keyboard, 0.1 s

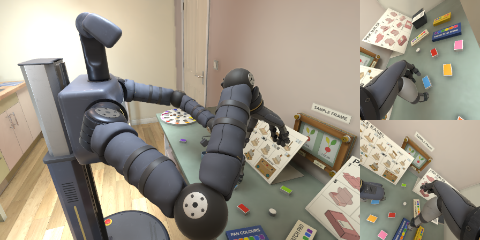R 242 313 527, 0 100 0, 97 0 24, 96, tips 15 -12 123, 21 106 124, 4 106 125, -13 107 122, -28 104 102. L 206 555 657, 0 100 1, -73 -1 68, 34, tips 15 -13 125, 15 -81 126, 7 -43 74, -10 -40 66, -21 -39 60. Base. Camera 604, -1 41 91, 100 2 0

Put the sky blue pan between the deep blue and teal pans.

L> d1 f3 s2
